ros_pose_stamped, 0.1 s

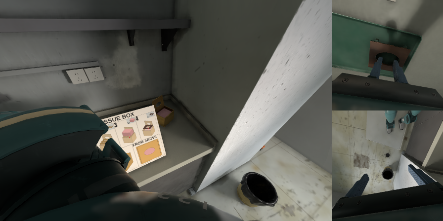R 346 -231 1213, 0 0 -100, 0 100 0, 110. L 73 740 882, 4 11 -99, -91 41 1, 30. Base. Head 41 39. Camera 94 57 1444, 58 51 -63, 66 -75 0
right_pose: {position: {x: 0.3461, y: -0.2314, z: 1.2128}, orientation: {x: 0.000, y: 1.000, z: 0.000, w: 0.000}}
right_gripper: {position: 0.1100}
left_pose: {position: {x: 0.0735, y: 0.7399, z: 0.8825}, orientation: {x: -0.540, y: 0.840, z: 0.036, w: 0.049}}
left_gripper: {position: 0.0299}
base: {forward: 0.0000, left: 0.0000, turn_left: 0.000}
head: {pan: 0.719, tilt: 0.681}

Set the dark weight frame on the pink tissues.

right_pose: {position: {x: 0.3460, y: -0.2316, z: 1.2127}, orientation: {x: 0.000, y: 1.000, z: 0.000, w: 0.000}}
left_pose: {position: {x: 0.0741, y: 0.7397, z: 0.8682}, orientation: {x: -0.540, y: 0.840, z: 0.037, w: 0.049}}
